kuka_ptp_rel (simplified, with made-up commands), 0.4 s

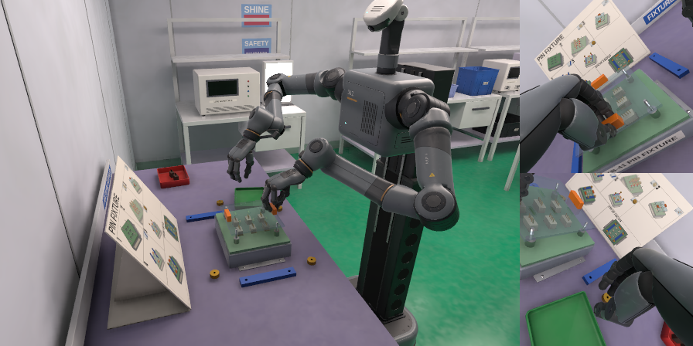R joints 47 74 -67 131 38 -56 62, 513 -131 971, -1 0 -100, 94 35 -1, 20, tips 17 29 124, 25 66 125, 6 65 125, -13 40 66. L joints 24 52 -57 134 0 -81 75, 487 95 967, 21 0 -98, -98 3 -21, 6, tips 16 -36 123, 25 -59 125, 6 -59 124, -14 -42 56. Torso joints 709. Camera 862 953 1521, -32 -84 -43, -93 36 0

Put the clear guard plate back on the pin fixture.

R: GRIP(20.1)
L: PTP_REL {A1 -1.06, A2 -0.56, A3 -1.09, A4 -2.01, A5 -1.57, A6 1.81, A7 0.39}
L: GRIP(0.0)
